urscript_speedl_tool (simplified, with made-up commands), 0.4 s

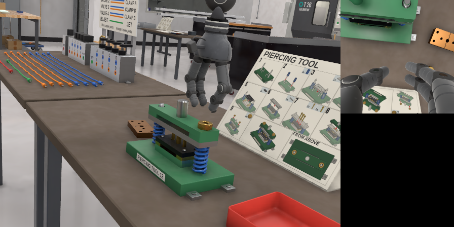R 117 225 971, -1 100 1, -56 -1 83, 34, tips 0 -29 177, 15 27 178, -15 28 178. Base. Camera 360, 3 27 96, 99 -10 0

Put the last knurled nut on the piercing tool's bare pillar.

speedl(in_tool([-0.072, 0.175, 0.052, 0.00, 0.00, -1.71]), a=5)
rq_move(196)
set_thumb([0.000, 0.000, 0.000])
set_index([0.000, 0.000, 0.000])
set_middle([0.000, 0.000, 0.000])
set_base([0.000, 0.000, 0.000])
